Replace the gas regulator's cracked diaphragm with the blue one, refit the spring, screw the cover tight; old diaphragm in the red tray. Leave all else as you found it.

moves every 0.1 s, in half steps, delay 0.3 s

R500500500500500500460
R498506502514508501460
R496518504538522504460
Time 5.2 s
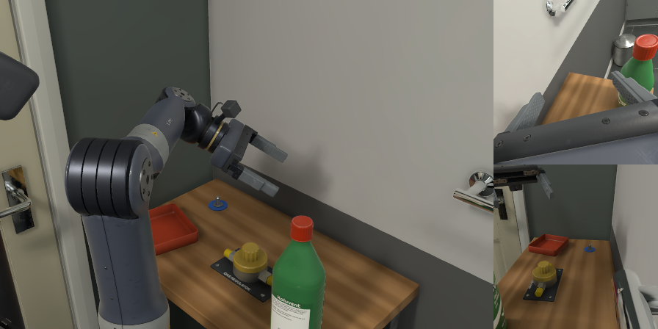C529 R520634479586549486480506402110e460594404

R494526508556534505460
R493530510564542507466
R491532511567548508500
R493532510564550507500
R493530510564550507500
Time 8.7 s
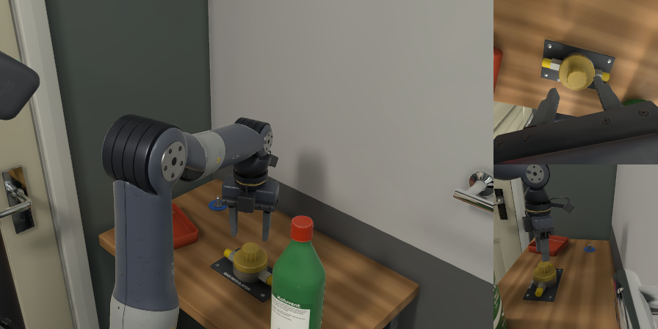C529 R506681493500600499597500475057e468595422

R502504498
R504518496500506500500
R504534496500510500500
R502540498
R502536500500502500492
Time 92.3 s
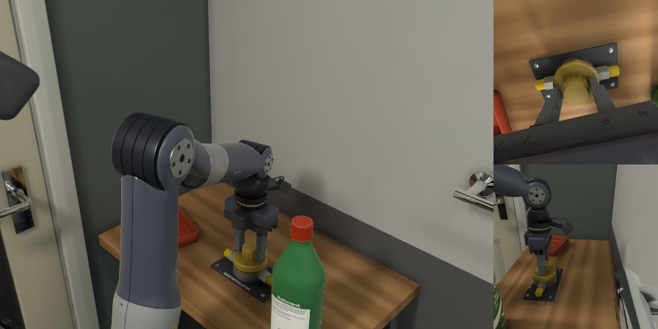C529 R506693493500600500578500437046e470596427

R500500498500500500460
R500500498
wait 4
R500500498500546500500
R500500498500594500500
R500500498500610500500
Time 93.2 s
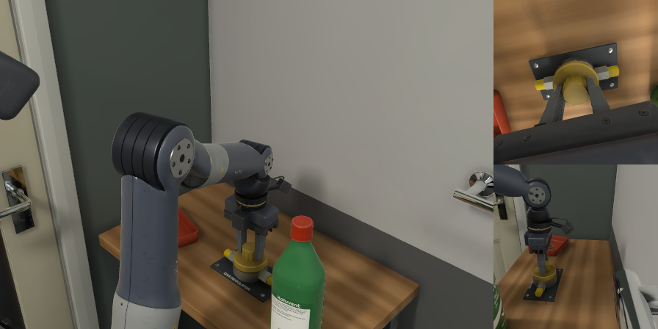C529 R506693493500600500578500437036e470596427

R500500498500610500500
R500500498500612500500
R500500498500610500500
R500500498498610500500
R500500498498610500500
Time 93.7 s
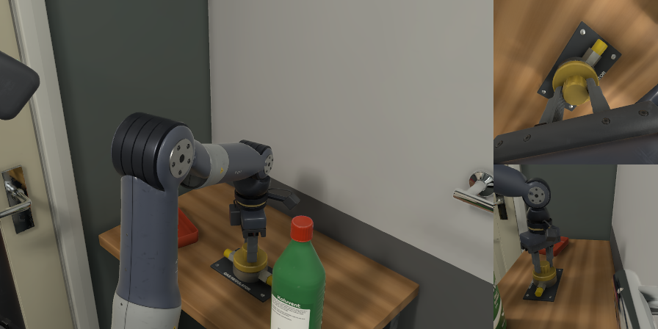C529 R506693493500600500502500400036e470596426

R500500498498610500500
R500498498498610500500
R500498498498612502500
R500498498500610502500
R500498498500610502500
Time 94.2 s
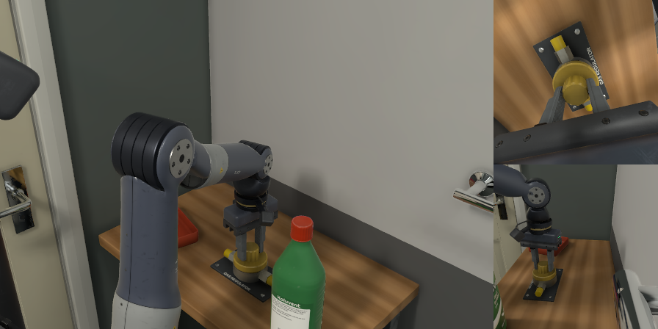C529 R506693493500600500415501448036e470596426

R500498498500610502500
R500498498500610502500
R500498498500610502500
R500498498500612502500
R500498498500610502500
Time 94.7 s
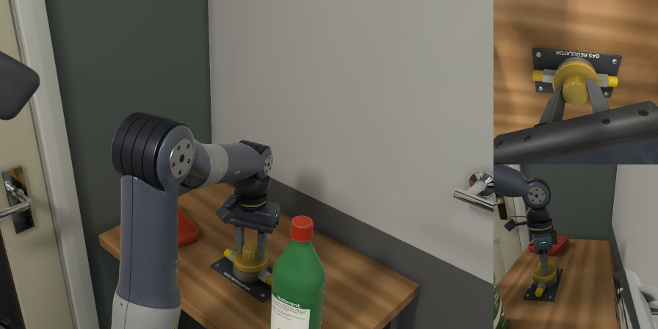C529 R506693493500600500412500547036e470596426

R500498498500610500500
R500498498500610500500
R500498498500610500500
R500498498500612500500
R500498498500610500500
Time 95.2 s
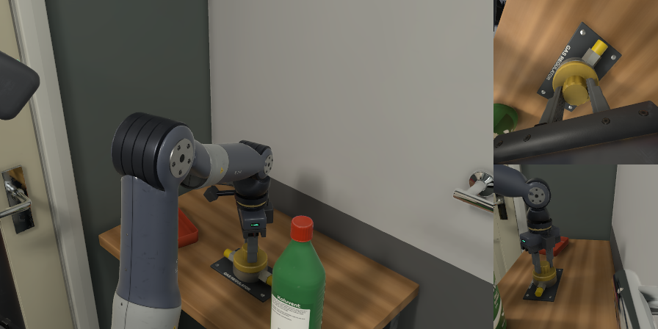C529 R506693493500600500497500600036e470596426

R500498498500610500500
R500498498500612502500
R500498498500610502500
R500498498498608500500
R500498498498602502500
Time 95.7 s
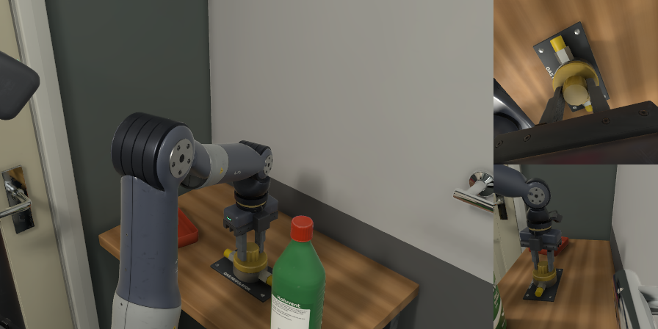C529 R506693493500600500585500552036e470596426

R500498498500570502500
R500496498500534500510
R500496498500512500509
hold
hold
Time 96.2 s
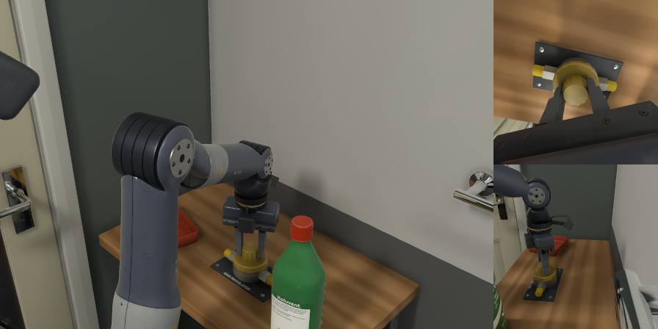C529 R506693493501600500596499470040e470596426

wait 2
R500500500500454500500
R500500500500408500500
R500500498500390500500
R500500498500390502500
R500500498500390502500
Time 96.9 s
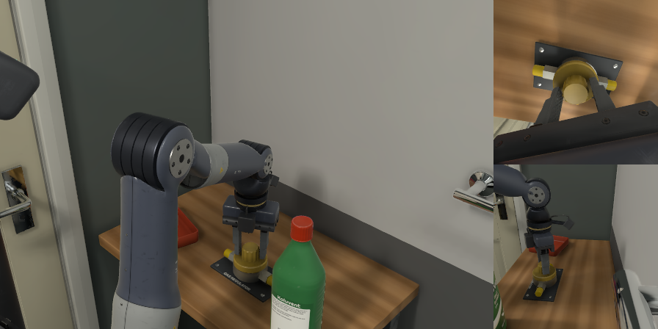C529 R506693493500600500598500482045e470596426

R502498498502390500500
R500498498502390500500
R500500500500390500500
R500500500500390500500
R500498498500390500500
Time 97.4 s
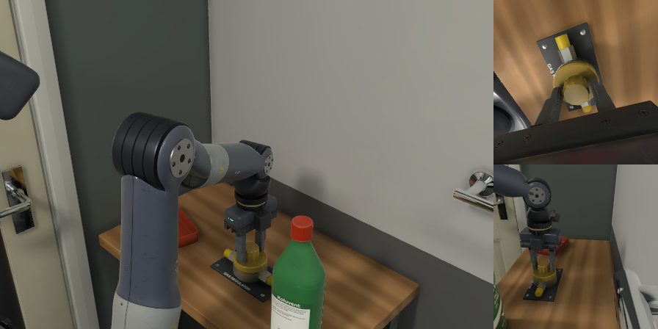C529 R506693493500600500565500576045e470596426

R500498498500390500500
R500500498500390500500
R502500498502392500500
R502500500502396502500
R500500500500426500500
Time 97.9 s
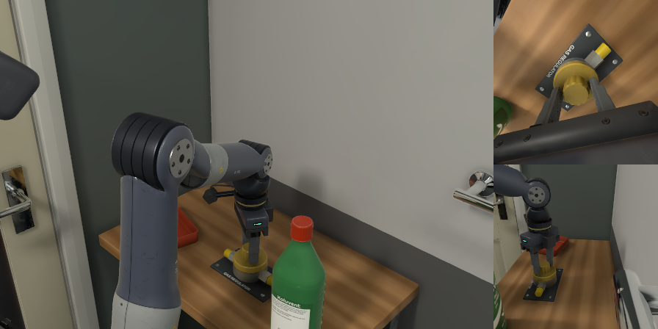C529 R506693493500600500456500590045e470596426

R500500498500462500500
R500498498500484500500
hold
hold
R500500498500500500460
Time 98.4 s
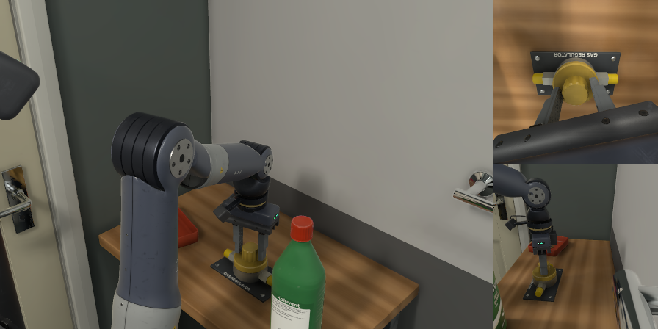C529 R506693493500600500410500544045e470596426

R500500498500500500460
R500498500500502500460
R500498500
R500498500500500500500
hold
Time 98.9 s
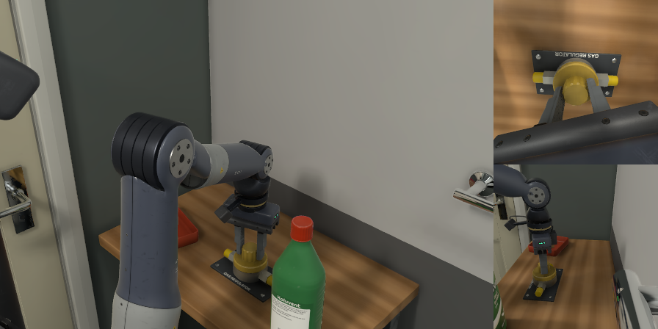C529 R506693493500600500409500542037e470596426

hold
R500498500500546500500
R500498500500592500500
R500498500500608500500
R500498498500610500500
R502498498500610500500
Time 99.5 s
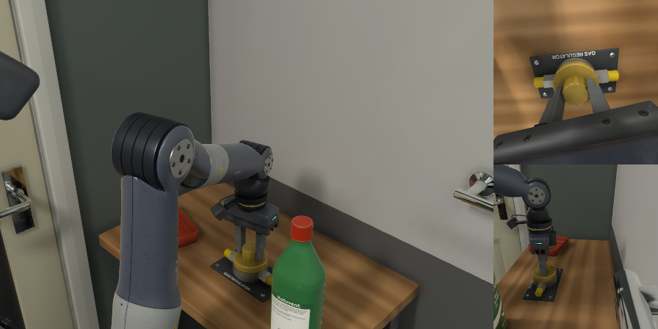C529 R506693493500600500422500563037e470596426

R502498498498610500500
R502498498498612500500
R502498498498610500500
R500498498498610500500
R500498498500612500500
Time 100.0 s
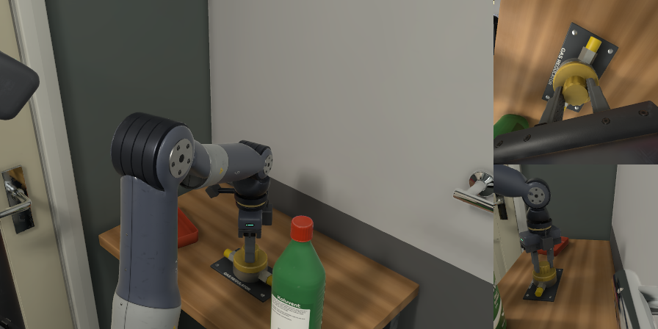C529 R506693493500600500525500597037e470596426

R500498498500608500500
R500498498498598500500
R500500498500562500500
hold
R500500498500506502500
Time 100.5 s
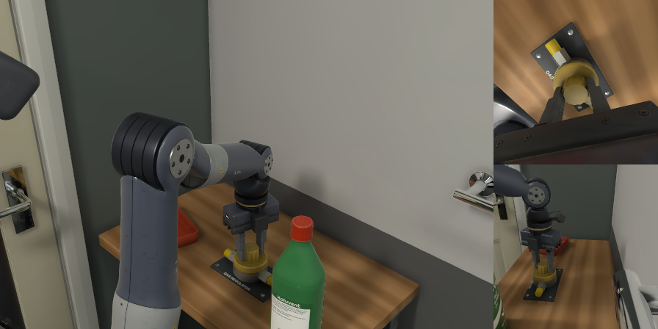C529 R506693493500600500591500541037e470596426

hold
R500500498500506500500
R500500498500518500500
R500500498500528500500
R500500498500520500500
hold
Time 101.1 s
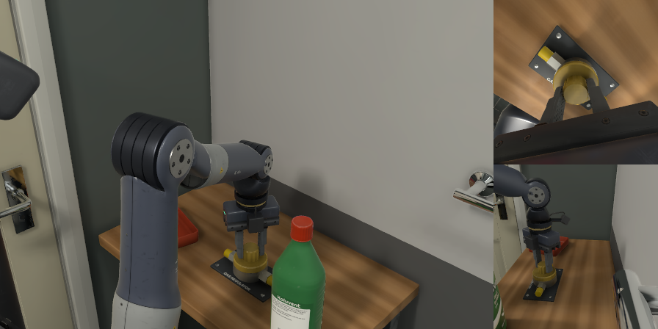C529 R506693493500600500597500524036e470596426

R500500498500504502500
hold
hold
R500498498498548500500
R500498498498588500500
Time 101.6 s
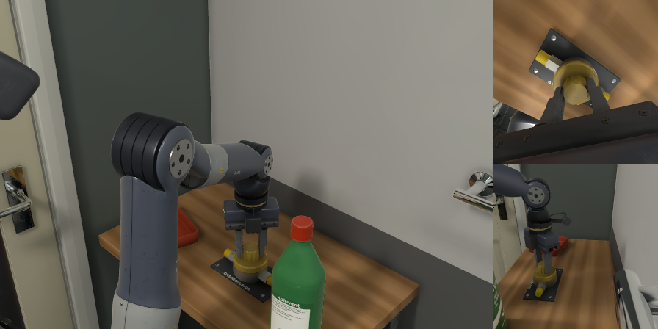C529 R506693493500600500599500512037e470596426

R500500500500564500500
R500500500500522500500
hold
hold
R500500498502504500513
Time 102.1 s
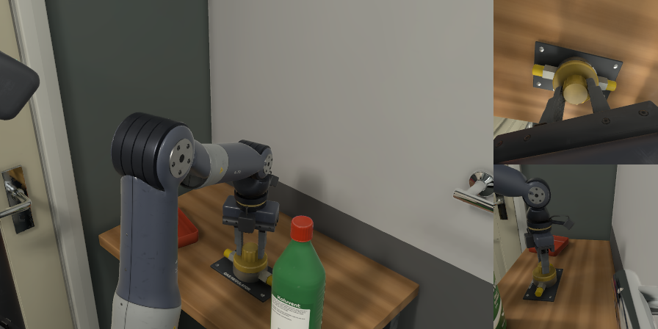C529 R506693493500600500596499473037e470596426

hold
hold
hold
R500494500500502502531
R500472500
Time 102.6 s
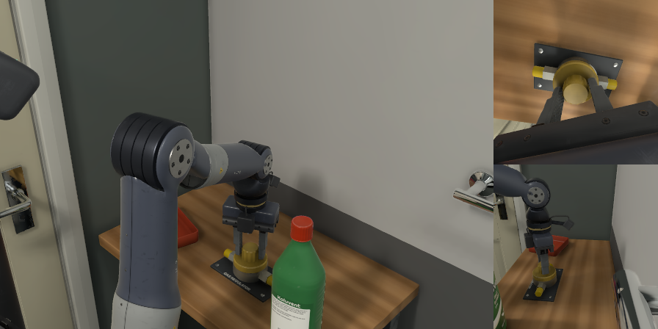C529 R506693493500600500595500470049e470596426

R500446498500500500500
R495422488
R489408477
R478414457
R471434443
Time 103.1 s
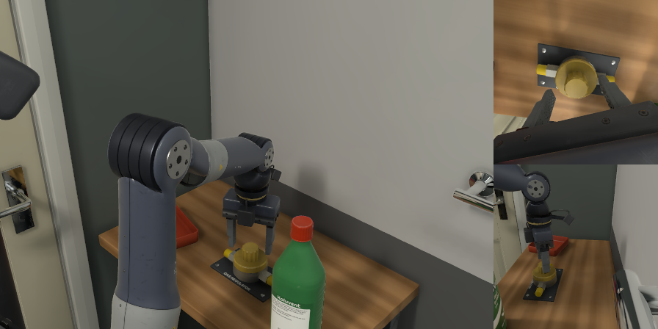C529 R506685493500600500595500469080e468595422

R473454449
R482472465
R491486482
R498496494
hold
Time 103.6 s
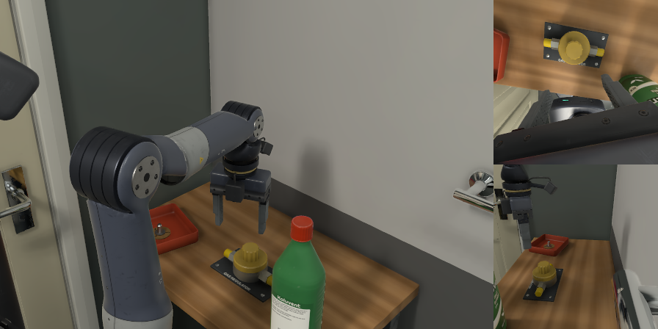C529 R500667482500600501595500469080e460593408

hold
hold
hold
R502500500
hold
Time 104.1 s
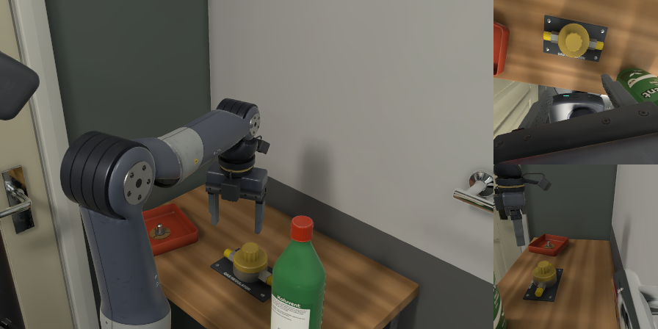C529 R499665480500600500595500469080e459593406

hold
hold
hold
hold
hold
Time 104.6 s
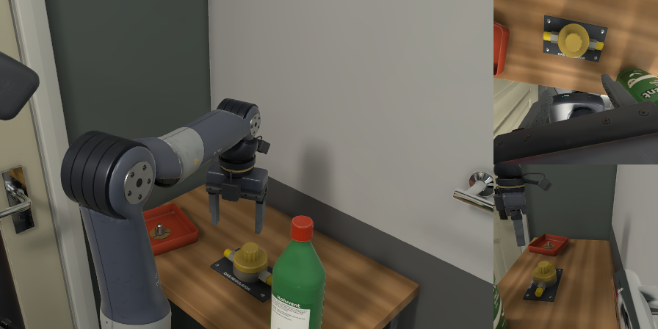C529 R499665480500600500595500469080e459593406

done
